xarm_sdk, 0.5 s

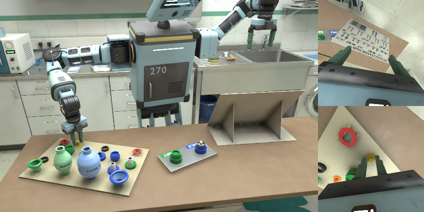R 230 -521 30, 0 0 -100, -49 87 0, 26. L 339 391 464, 0 0 -100, 0 100 0, 110. Base. Camera 1298 -424 700, -86 27 -43, 30 95 -1
right.set_servo_cartesian([230.0, -521.5, 29.6, 179.9, -0.1, -150.4])
right.set_gripper_position(198)
left.set_servo_cartesian([338.6, 390.9, 464.5, 179.9, -0.1, -180.0])
left.set_gripper_position(850)
base.move(0.0, 0.0, 0.0)

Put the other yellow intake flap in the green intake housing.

right.set_servo_cartesian([232.1, -517.3, 44.6, 179.9, -0.1, -150.4])
right.set_gripper_position(69)
base.move(-0.1, -0.1, 0.0)
